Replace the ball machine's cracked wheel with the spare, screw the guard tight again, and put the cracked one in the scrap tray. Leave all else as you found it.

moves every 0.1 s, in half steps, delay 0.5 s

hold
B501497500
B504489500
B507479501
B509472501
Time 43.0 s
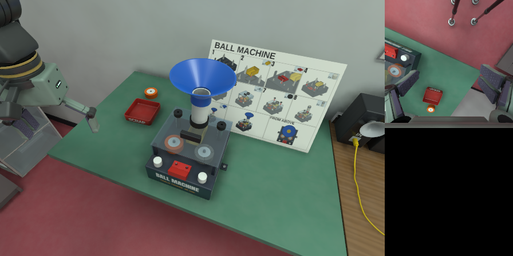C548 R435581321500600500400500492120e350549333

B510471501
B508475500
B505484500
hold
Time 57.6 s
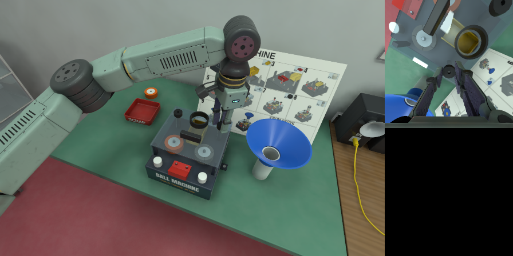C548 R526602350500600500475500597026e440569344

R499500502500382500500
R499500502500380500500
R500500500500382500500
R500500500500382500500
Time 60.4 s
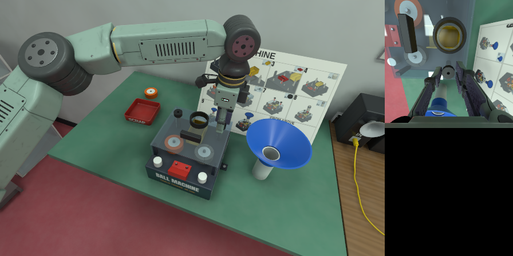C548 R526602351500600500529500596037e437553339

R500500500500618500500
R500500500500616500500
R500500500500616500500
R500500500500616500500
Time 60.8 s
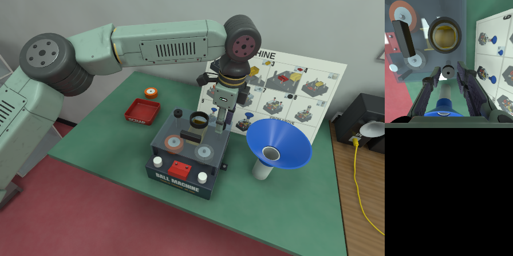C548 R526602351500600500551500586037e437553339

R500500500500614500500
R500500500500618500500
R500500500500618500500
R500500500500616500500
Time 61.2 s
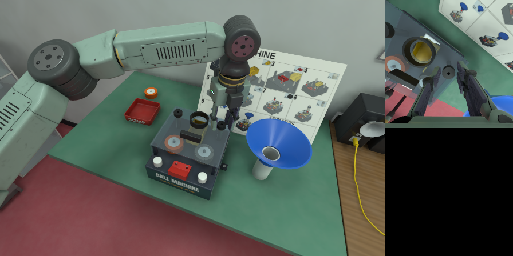C548 R526602351500600500599500517037e437557341

R500500500500616500500
R501500498500616500500
R500502500500616500500
R500500500500618500500
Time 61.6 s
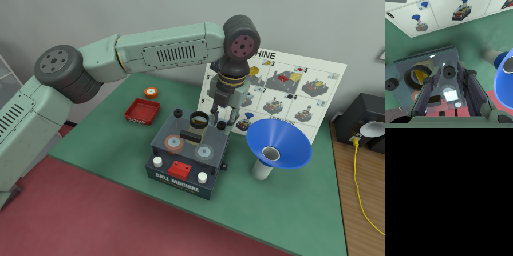C548 R526602351500600500577500436037e438560342

R500500500500618500500
R500500500500618500500
R500500500500618500500
R500500500501616498500
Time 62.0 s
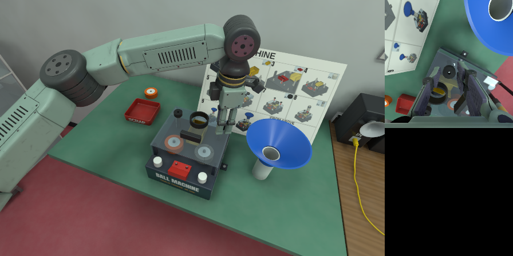C548 R526602350500600500502500400037e439563343

R501500498500618500500
R500500500500616500500
R500502500500618500500
R500502500500618500500e498494499
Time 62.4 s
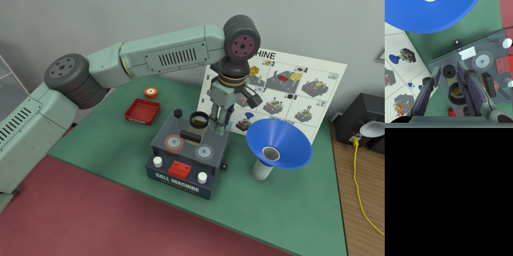C548 R526602351500600500424500434037e439565343

R500500500500608500487
R500496500500570500500
hold
hold
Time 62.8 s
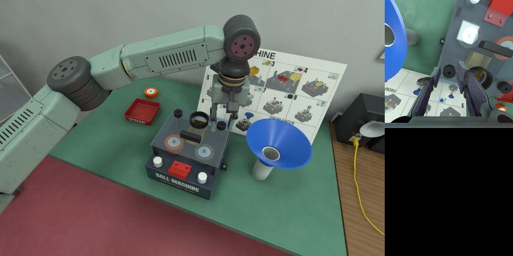C548 R526602351500600500401500515037e440567344

R499500502500492500500
R499500502500452500500
R499500502502408501497
R500500500502386501500
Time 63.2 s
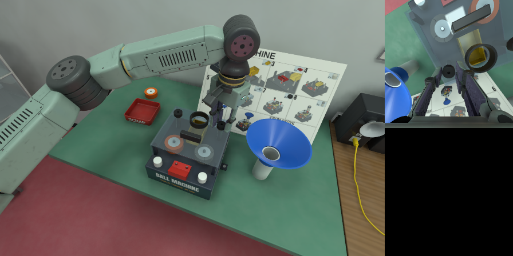C548 R526602350500600500429500571027e440567344

R500500500500382500500
R500500500500382500500
R500500500500384500500
R500500500500382500500
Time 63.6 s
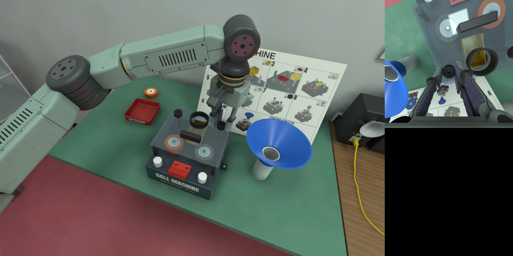C548 R526602350500600500415500553026e440566344

R500500500500384500500
R500500500500384500500
R500500500500384500500
R500500500500382500500
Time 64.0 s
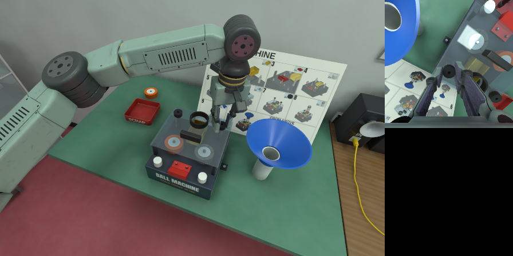C548 R526602350500600500405500469026e439564343

R502500501500382500500
R502500501500382500500
R502500501500384500500
R502500501500382500500
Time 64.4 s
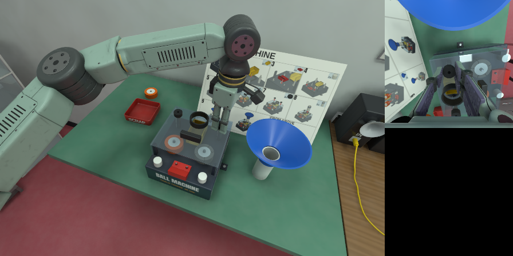C548 R526602350500600500462500408026e438562342

R502500501502384501500
R502502501502382501500
R502502501501380498500e497496500
R502502501501384498500
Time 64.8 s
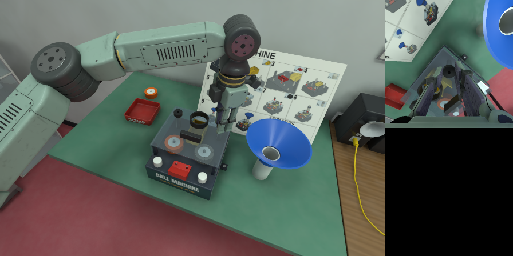C548 R526602350500600500546500411026e438559341

R500502503500384500500
R500502503500384500500e500506503
R500502503502382501500
R500502503500380500500
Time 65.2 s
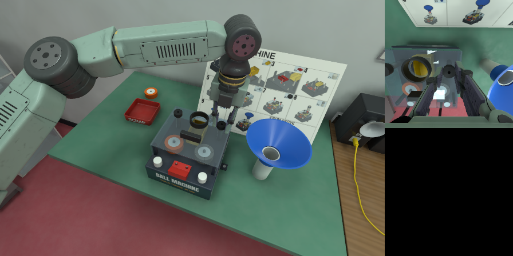C548 R526602350500600500597500478026e438555340

R500502503500390500500
R500502503500430500500
R500502503502476501500
hold
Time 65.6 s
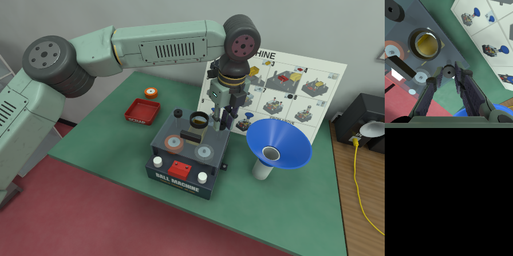C548 R526602350500600500580500559026e437555340

hold
R499502502500500500510
hold
R499500502500502500500
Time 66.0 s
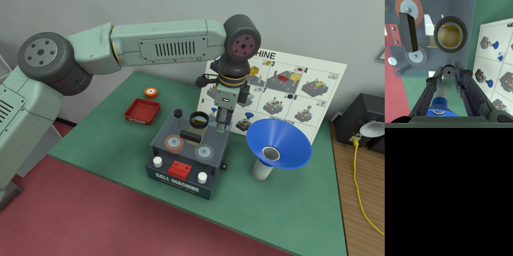C548 R526602350500600500530500595026e437553339

hold
R500500500500508500500
R500500500500548500500
R500500500500592500500
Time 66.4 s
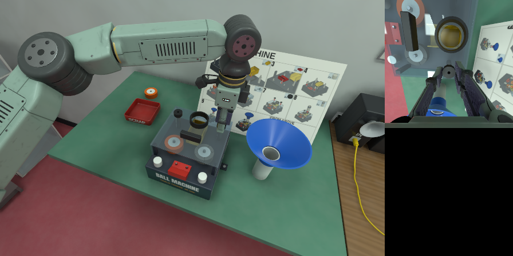C548 R526602350500600500528500596029e437553339

R500500500500614500500
R500502500500616500500
R500500500500618500500
R500500500500616500500
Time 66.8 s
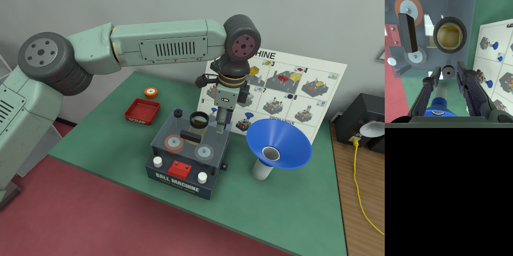C548 R526602350500600500535500594036e437553339

R500500500500616500500
R500502500500618500500
R502500501500618500500
R500500500500618500500
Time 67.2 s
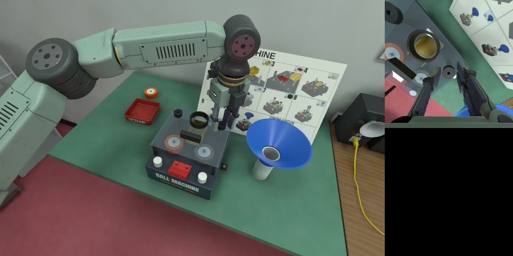C548 R526602350500600500592500538036e437556340

R501500498500618500500
R500500500501618498500
R500500500500614500500
R499500502500614500500
